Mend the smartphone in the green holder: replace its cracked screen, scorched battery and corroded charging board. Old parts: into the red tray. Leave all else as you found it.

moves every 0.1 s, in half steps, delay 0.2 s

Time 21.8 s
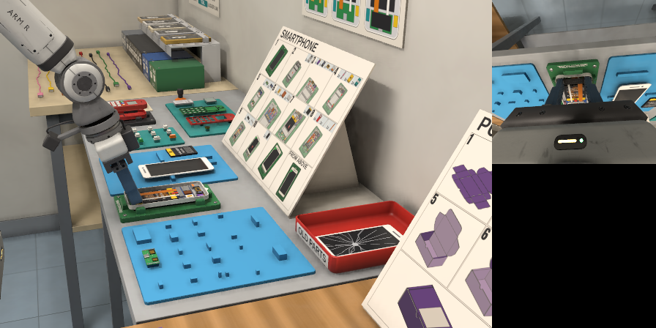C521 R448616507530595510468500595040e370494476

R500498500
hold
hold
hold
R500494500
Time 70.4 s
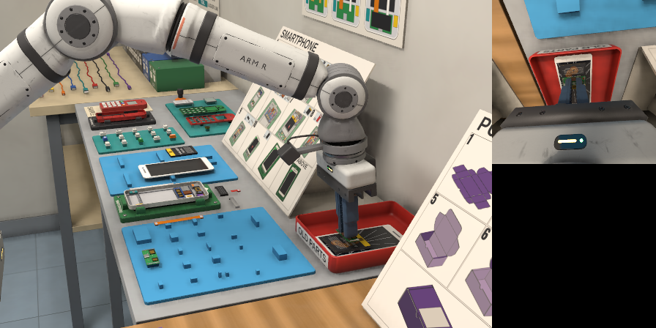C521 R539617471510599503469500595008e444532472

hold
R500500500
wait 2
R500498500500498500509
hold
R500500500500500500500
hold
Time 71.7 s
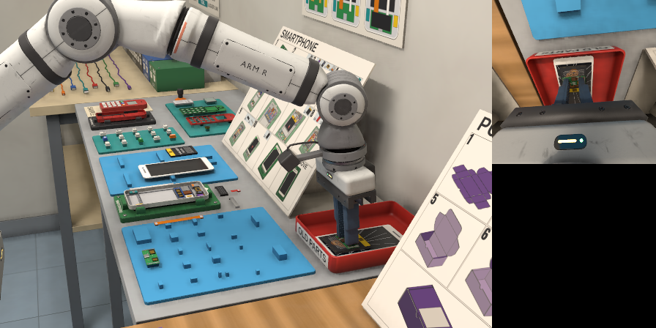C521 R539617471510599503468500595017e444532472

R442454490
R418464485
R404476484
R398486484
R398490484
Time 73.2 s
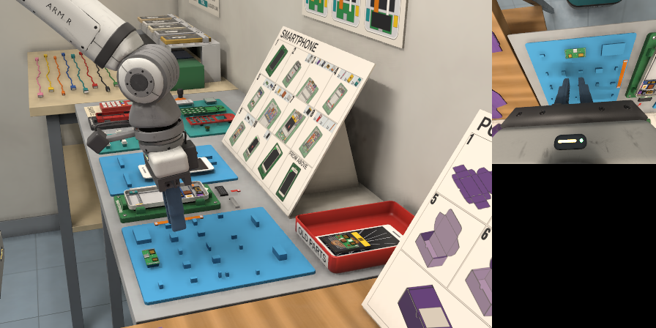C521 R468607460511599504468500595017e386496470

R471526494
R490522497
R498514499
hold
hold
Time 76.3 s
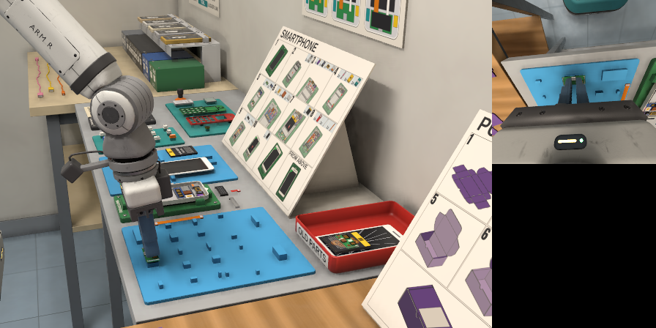C521 R462615460510599503469500595008e386496470

R474472586
R470484600
R467494606
R467498606
R468502602
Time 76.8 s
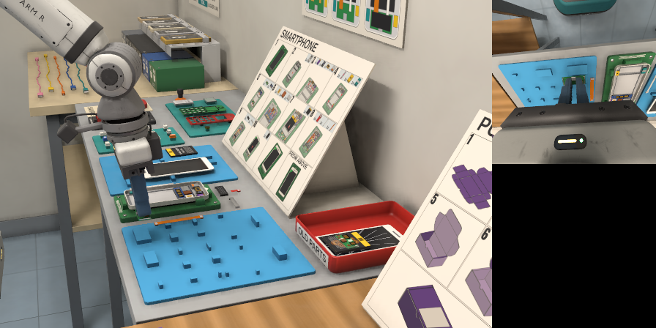C521 R456609482511599502469501595008e375494474

R471508596
R477514580
R482518561
R489522538
R494524516
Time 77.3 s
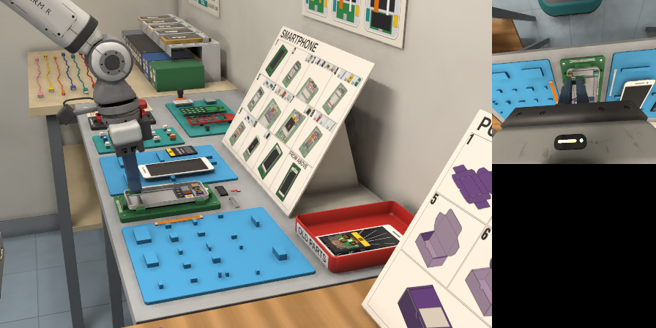C521 R449611505511599502469501595008e375494477

R499516504
hold
hold
hold
R500500500500498500500
hold
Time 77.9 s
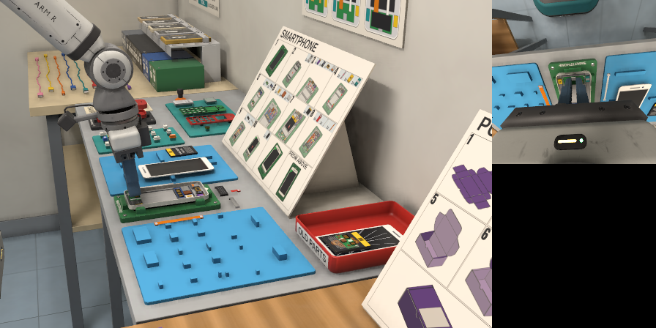C521 R448614507510599503469500595008e377495479

hold
R501506498
R501510498
R501510498
R500508500
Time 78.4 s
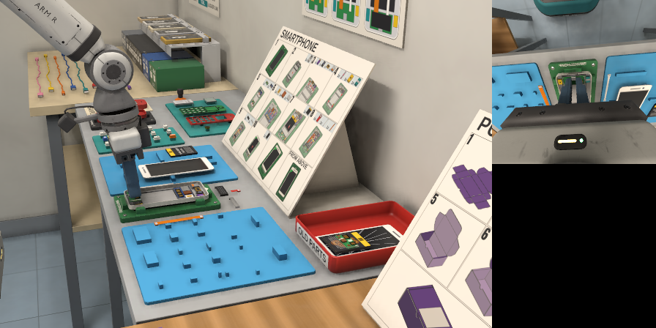C521 R448616507510599503469500595008e378495479

R500506500
hold
R500500500501500498500
hold
hold
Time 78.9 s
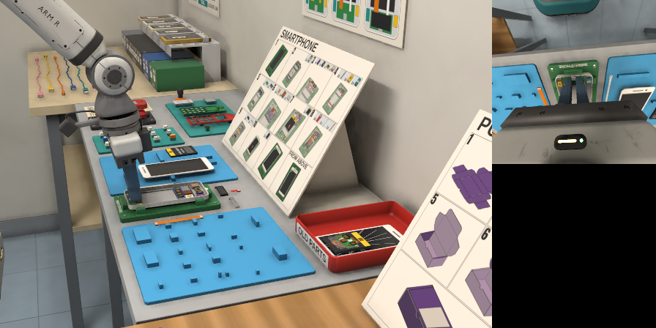C521 R448617507511599503469500595008e379495479

R500500500500500500507
hold
hold
hold
hold
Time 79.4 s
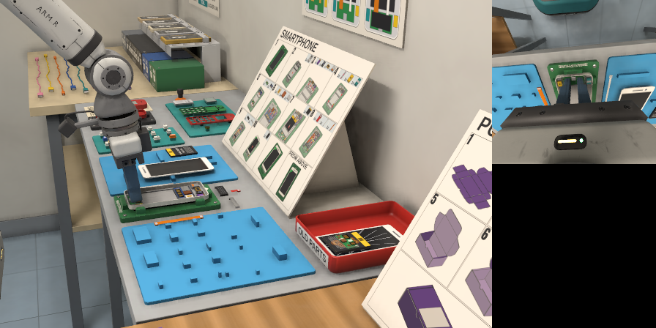C521 R448617507511599503469500595015e379495479

hold
R500490500
R500480503500498500540
R503472518502492501540
R506470539500486503540
R512472563499472502540
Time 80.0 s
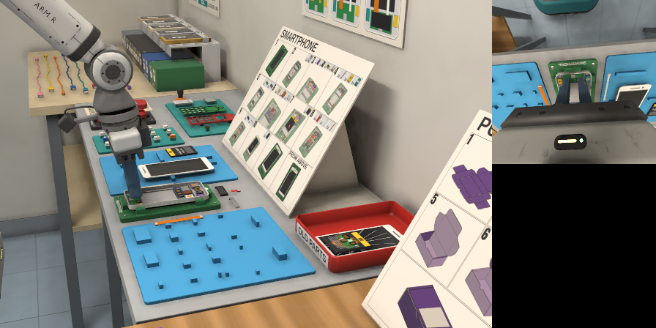C521 R449613509510599504466500594017e377495479

R516478582497458503540
R519484592499446504534
R519488595499438504500
R517492594497430503500
R517496594497426503500
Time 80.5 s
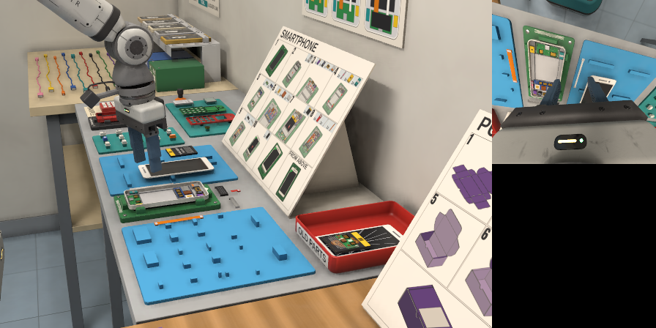C521 R453608530505600505431500572062e385497486

R517498594497424503500
R517498594496422502500
R517502594496424502500
R519506592496430502500
R518510584496438499500
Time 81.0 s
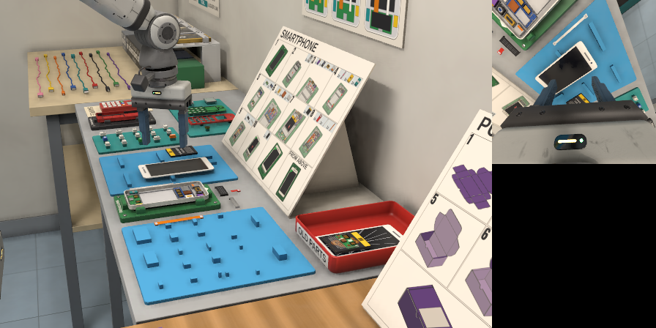C521 R458607556499600503400499509069e397503501

R516512574497446497500
R513516559498460499500
R511520546500472500500
R505522525500484500500
R501520508
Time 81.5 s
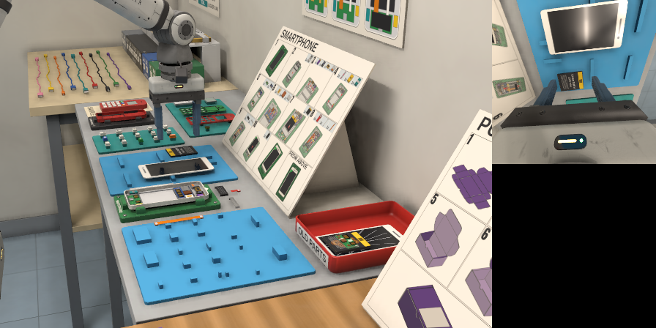C521 R462611574499600499407498464069e405512515

R500514500
hold
hold
hold
hold
hold
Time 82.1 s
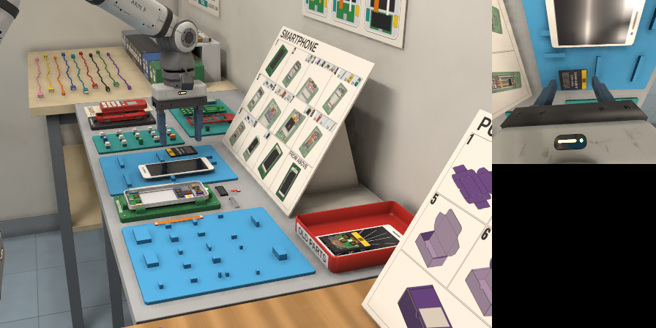C521 R462614576499600499408499462069e406513516

hold
R498510509501504498500
R497522516501506498500
R498526512500504500500
R502522504
R500514500
R500508500
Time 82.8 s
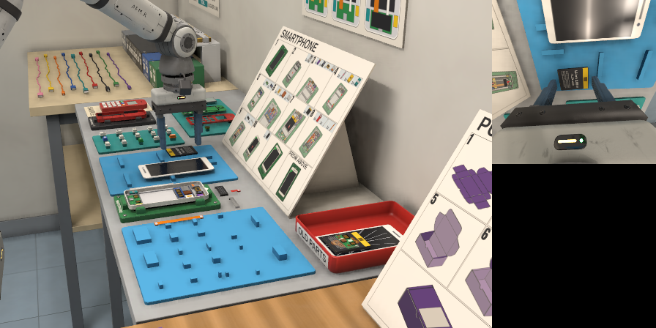C521 R462619578499600500406499465069e407515518

hold
hold
R500500500500500500495
hold
hold
hold
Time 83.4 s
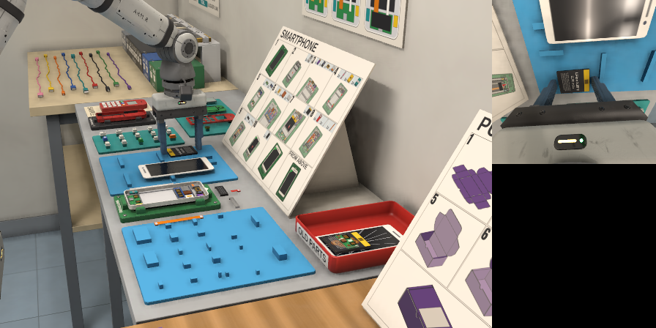C521 R462620578499600500406499465068e407515519

R500500500500500500495
hold
R500498500500500500495
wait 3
R498484499
R500468497
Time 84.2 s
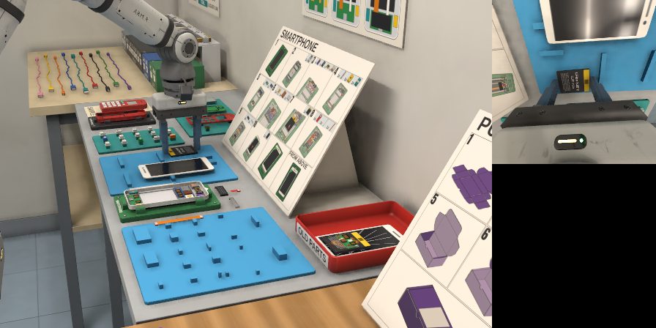C521 R462620578499600500406499465061e407515519

R499460492500504500500
R499464483500508500500
R498472472500514500500
R497480461500522500500
R498486456500532500500
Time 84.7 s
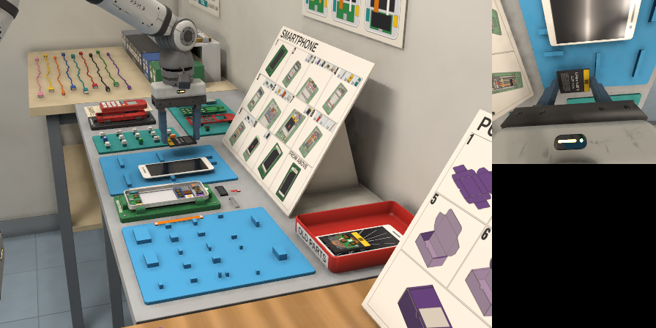C521 R462612575499600500405499469061e404511514

R498490453500540500500
R498492451499548502500
R498492451499554502500
R499492452500560500500
R499494452498566499500
